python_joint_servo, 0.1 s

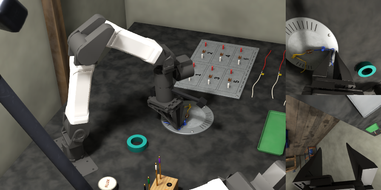R joints -9 -40 139 37 82 5, 300 -308 123, 70 4 -72, 11 98 16, 75. L joints 7 13 114 52 87 114, 385 210 23, 1 -5 -100, -96 -28 0, 13. Camera -276 -746 1017, 39 70 -60, 85 -53 -5
right.servo_j([-0.149, -0.690, 2.420, 0.652, 1.425, 0.081])
right.gripper.move(0.075)
left.servo_j([0.125, 0.223, 1.985, 0.914, 1.521, 1.985])
left.gripper.move(0.013)

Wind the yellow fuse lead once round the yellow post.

left.servo_j([0.120, 0.220, 1.985, 0.923, 1.512, 1.968])
